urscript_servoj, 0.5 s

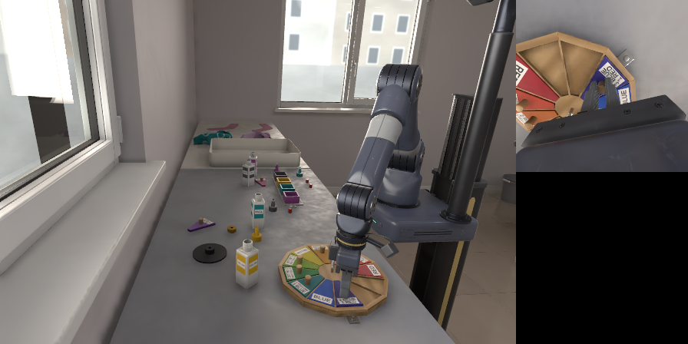R joints -50 54 75 2 48 -104, 394 408 34, 1 4 -100, 45 89 4, 14. Torso joints 501. Base. Camera 678 1009 531, -11 -94 -32, -99 10 3
servoj([-0.8745, 0.9428, 1.3170, 0.0286, 0.8434, -1.8163])
rq_move(222)
set_torso([0.501])
set_base([0.000, 0.000, 0.0000])

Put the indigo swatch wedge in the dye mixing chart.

servoj([-0.8836, 0.9572, 1.2908, 0.0007, 0.8798, -1.7901])
rq_move(254)
set_base([0.000, 0.000, -0.0003])
